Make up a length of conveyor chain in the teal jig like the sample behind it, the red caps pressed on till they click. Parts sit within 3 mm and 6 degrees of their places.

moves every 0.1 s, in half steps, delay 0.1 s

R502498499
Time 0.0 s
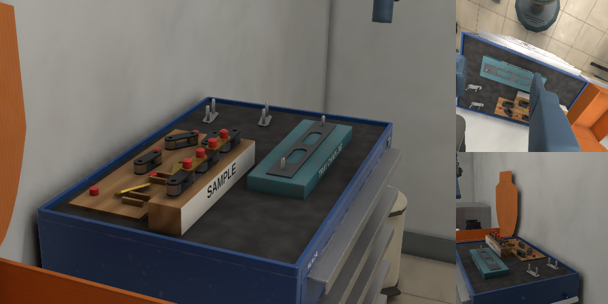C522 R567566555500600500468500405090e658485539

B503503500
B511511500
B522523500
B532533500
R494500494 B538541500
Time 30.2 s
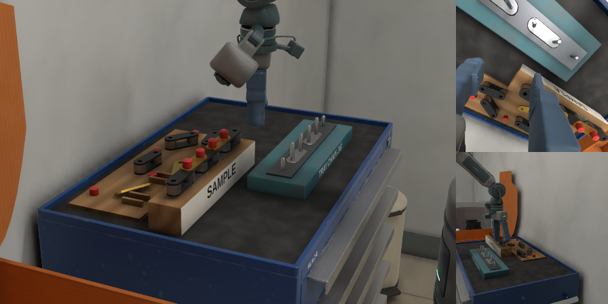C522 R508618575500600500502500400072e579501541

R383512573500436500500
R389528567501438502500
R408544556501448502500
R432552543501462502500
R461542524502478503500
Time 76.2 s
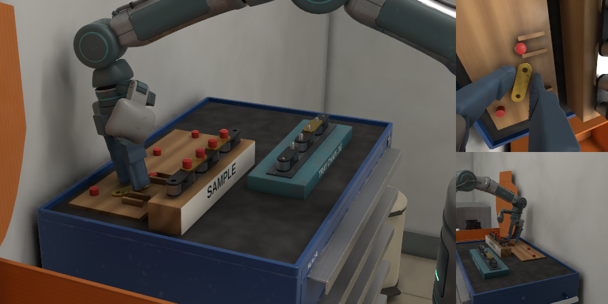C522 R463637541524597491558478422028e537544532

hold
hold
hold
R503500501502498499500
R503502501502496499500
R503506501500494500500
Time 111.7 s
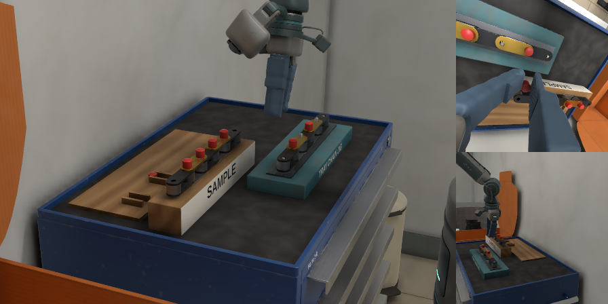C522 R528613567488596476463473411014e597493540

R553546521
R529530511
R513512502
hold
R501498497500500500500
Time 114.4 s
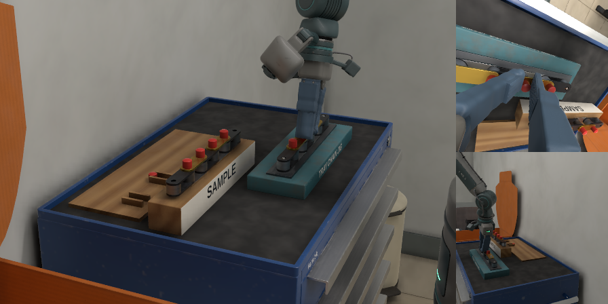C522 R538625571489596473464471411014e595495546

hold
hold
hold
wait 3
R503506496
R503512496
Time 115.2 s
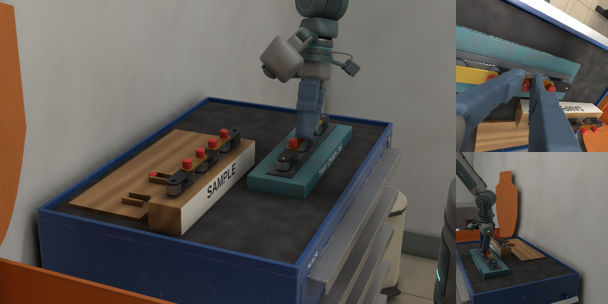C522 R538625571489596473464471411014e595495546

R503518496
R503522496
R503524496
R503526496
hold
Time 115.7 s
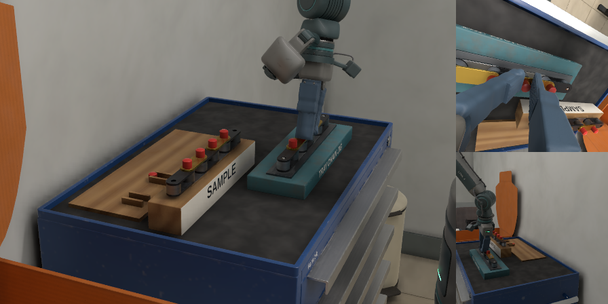C522 R538625571488596474465471411014e594495546

hold
R503518496
R503510496
R503504496
R503500496
hold
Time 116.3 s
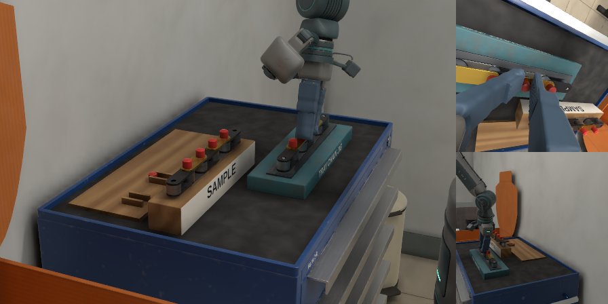C522 R538625571489596473464471411014e594495546

R503500496
hold
hold
R502498495498500501510
hold
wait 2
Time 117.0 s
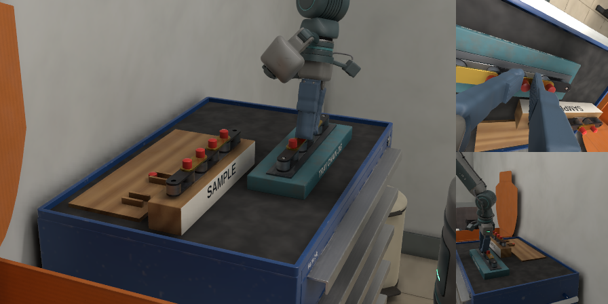C522 R538625571488595472464470411024e595495546

hold
hold
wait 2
R501486497
R494472494
R474448490503500498500
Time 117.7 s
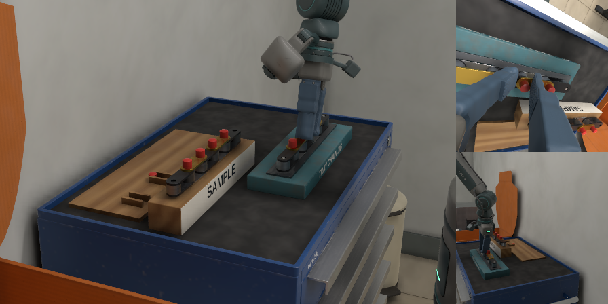C522 R537624571489595472464470412024e596494545

R445430483507500496500
R407428474511498496500
R380440466513496495500
R362462463515496494500
R357484461515496494500
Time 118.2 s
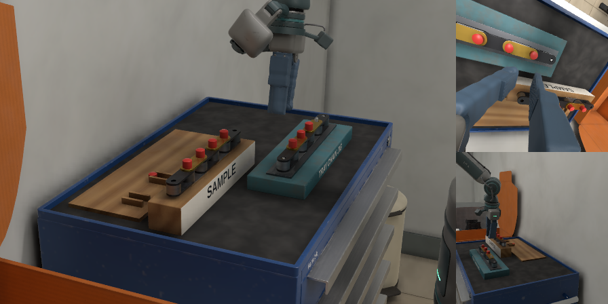C522 R517609565493598480464479409024e588495538

R358506460516498496500
R361526461516498496500
R365554463517496497500
R373576466515496498500
R398582473512498498500
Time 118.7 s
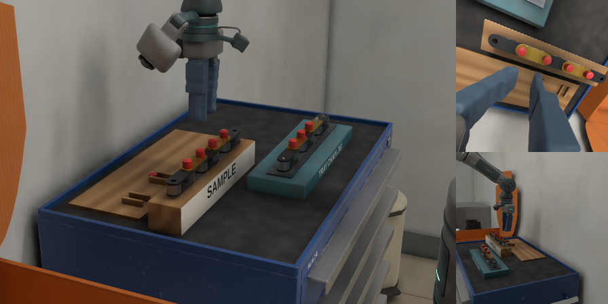C522 R481615556499600494466494406024e561512535

R422570479509498500500
R455546489
R479524496502500503500
R497508502
hold
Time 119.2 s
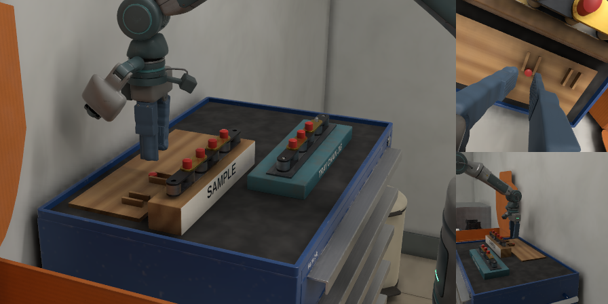C522 R466628552500600500467500406024e551523534

hold
hold
hold
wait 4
R504498503
hold
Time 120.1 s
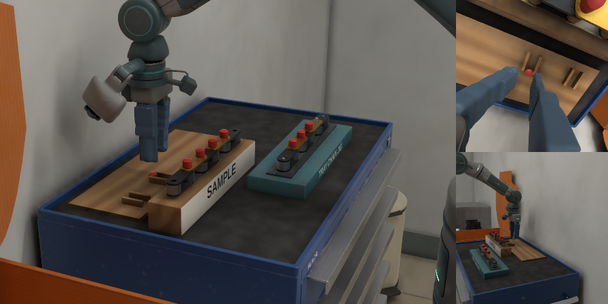C522 R466628552500600500467500406024e551523534

R503496501
hold
hold
R507506505
R509516509
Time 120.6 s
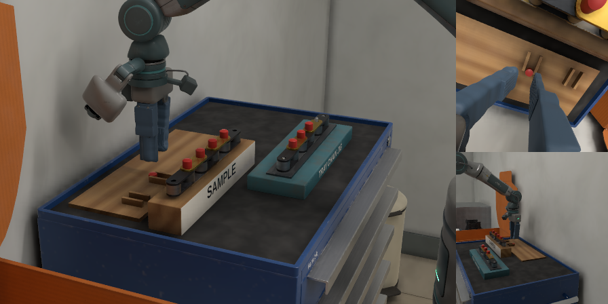C522 R466628552500600500467500406024e551523534

R511528512500498500500
R510534510
R507528508
R504516503
R500504500
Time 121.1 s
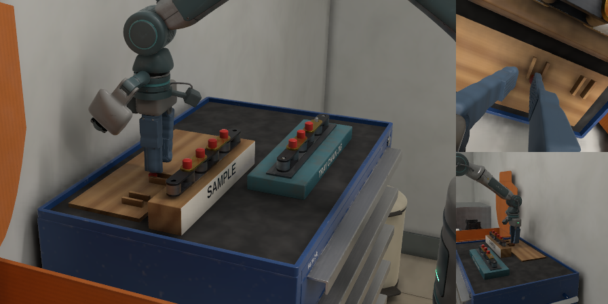C522 R468635555500600500468500405024e549525536

R496502500
R486502503
R479502507
R479502507
R482502505
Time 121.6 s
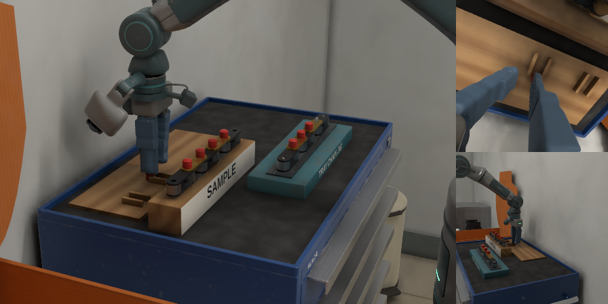C522 R464635556500600500468500405024e547528537

R489502504
hold
R498502501
hold
hold
hold
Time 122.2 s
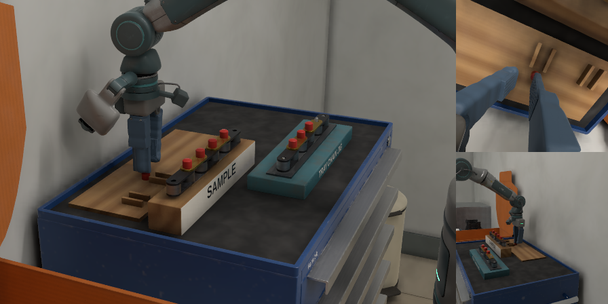C522 R463635556500600500468500405024e546530537

R496490493489500504500
R491478484477500508500
R491472484472502511500
R494476485475502509500
R499486489485500506500
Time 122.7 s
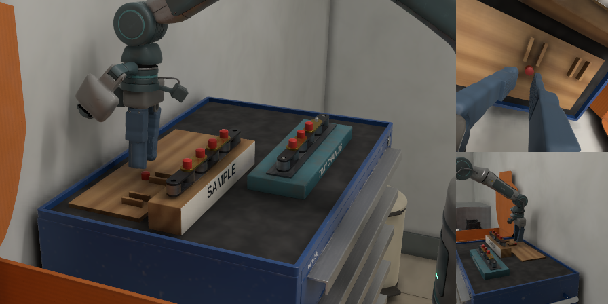C522 R460632554494599484468483407024e548529540

R500496496492500502500
R502498499
R503498501500500500500
hold
hold
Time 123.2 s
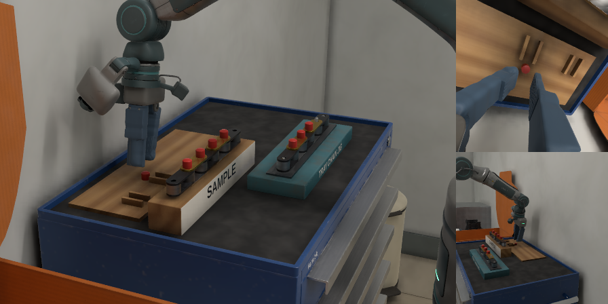C522 R460631553493598481468480407024e548529541

hold
R503502498
R503506498
R505516497
R504524500
R504528500
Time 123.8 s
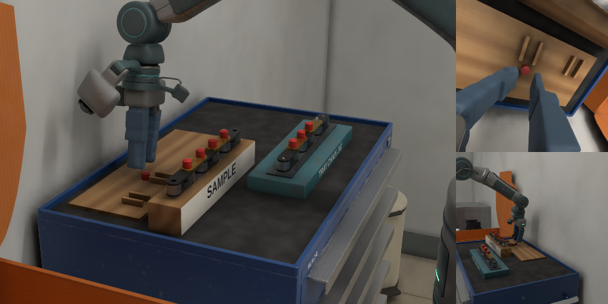C522 R461634553493598481468480407024e547530541

R503522501
R502514499
hold
R502500499
hold
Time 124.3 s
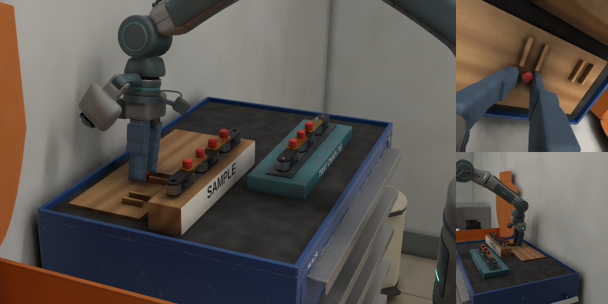C522 R460639553493598481468480407024e546532541

hold
R503498501500500500476
hold
hold
hold
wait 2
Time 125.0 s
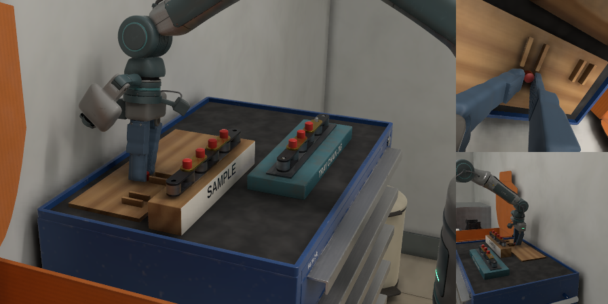C522 R461639553494598481468480407014e546532542

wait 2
R502486499
R503472498
R507444501
R517424506
R543414524498500501500
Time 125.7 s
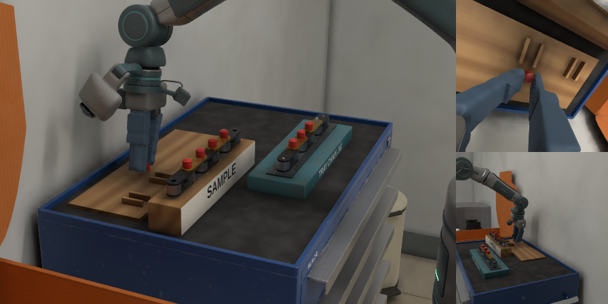C522 R462627554493598481468480407014e549527541

R577424539
R606446555496500500500
R625468563496500500500
R632486568
R635494569497500499500
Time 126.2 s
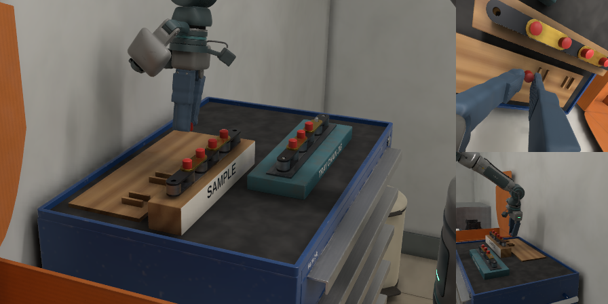C522 R487618567491597478468477408014e568509545

R635498569496500497500
R635498569497500499500
R635498569497498499500
R634498567497498499500
R628500566497500499500
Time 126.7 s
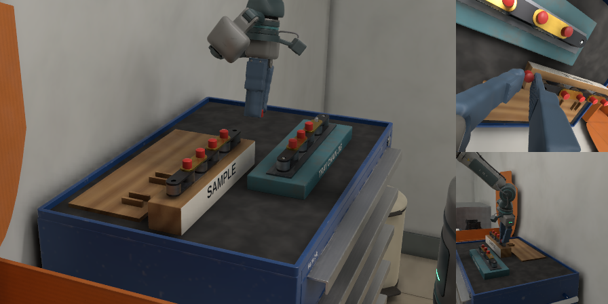C522 R523618585490596475469473409014e586500551

R621500561497500499500
R602508551
R576516538
R546520520
R524518510499500498500
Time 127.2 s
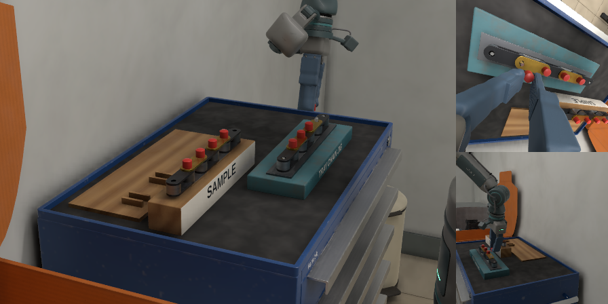C522 R542620595490596473469472409014e596498556

R508510502
R503504501
hold
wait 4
R502498495
hold
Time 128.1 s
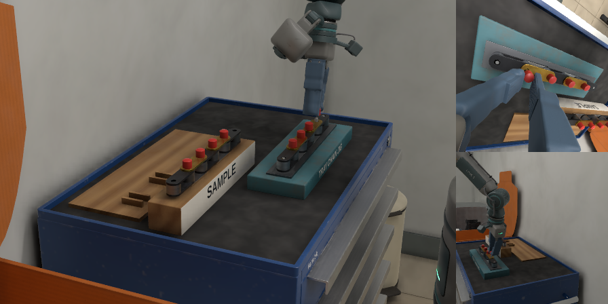C522 R543622596491596473469471409014e595499558

R500496496
hold
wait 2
R503498496
R503500496
R503502496
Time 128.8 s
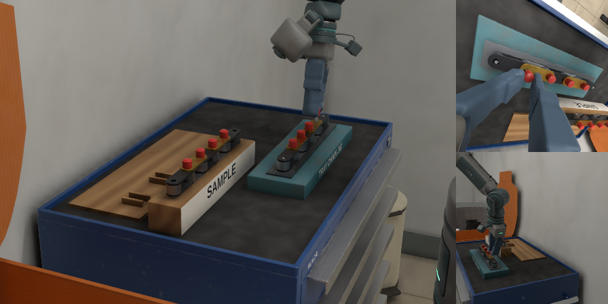C522 R543622596491596473469471409014e595499557

R503502496
R503504496
R501504497
R501506497
R501506497
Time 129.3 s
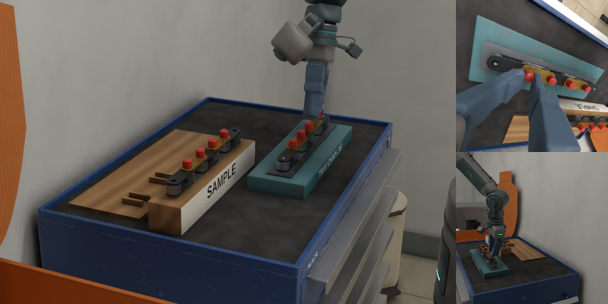C522 R543624596491596473469471409014e595500558

R503508496
R501508497
R501506497
R501508497
hold
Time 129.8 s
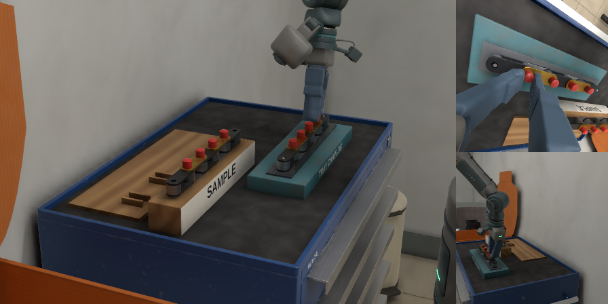C522 R543625596491596473469471409014e594500559

R501498497
R501496497500500500500
hold
hold
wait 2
R500496496500500500510
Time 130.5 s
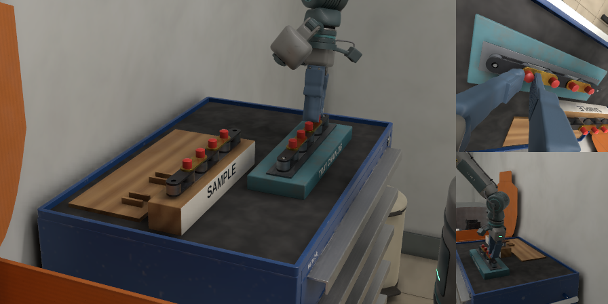C522 R543625596491596473469471409014e594500559

R502494495
hold
hold
hold
hold
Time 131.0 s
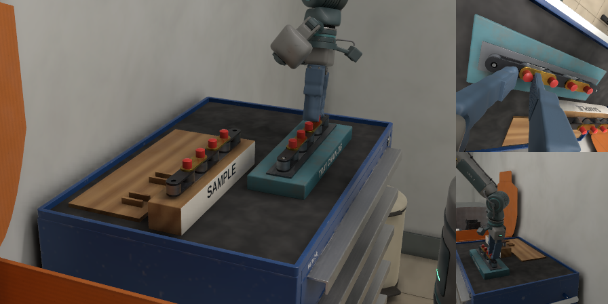C522 R543625595491596473469471409024e594500558

R501498497
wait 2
R500490496
R503478494502500499500
R519454489513500495500
R539432487525500491500
R553414484534500490500
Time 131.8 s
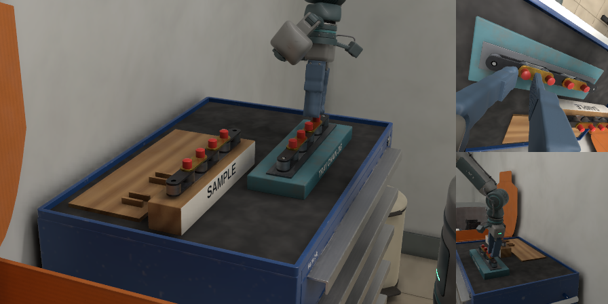C522 R545620595493597478468477408024e599495550

R557412484535500489500
R542424488527500492500
R522442494517500493500
R509466500
R502482499
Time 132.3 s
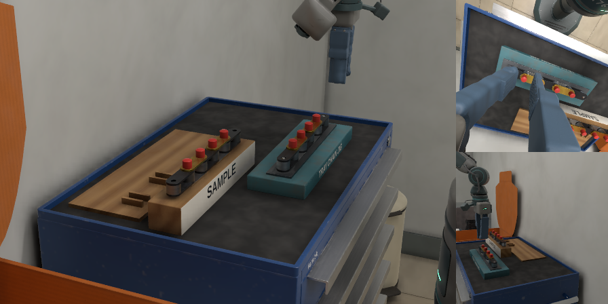C522 R555601592500600501467501406024e612488534

R501492497
hold
hold
hold
hold
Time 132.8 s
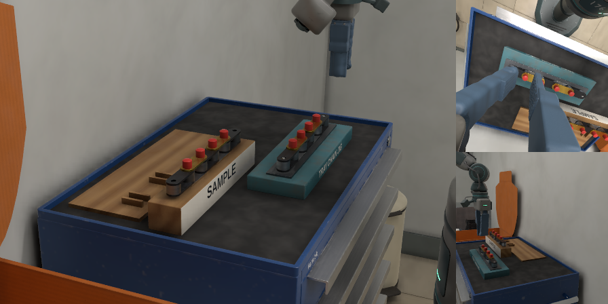C522 R555600592500600500467500406024e612487534

hold
hold
hold
hold
hold
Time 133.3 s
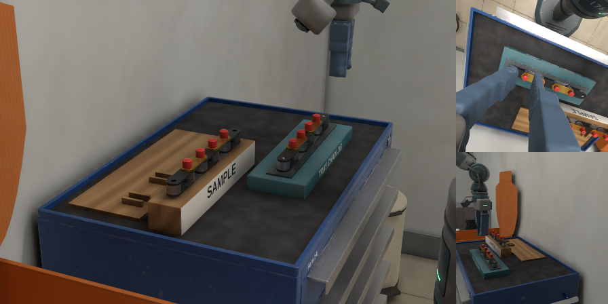C522 R555600592500600500467500406024e612487534

done
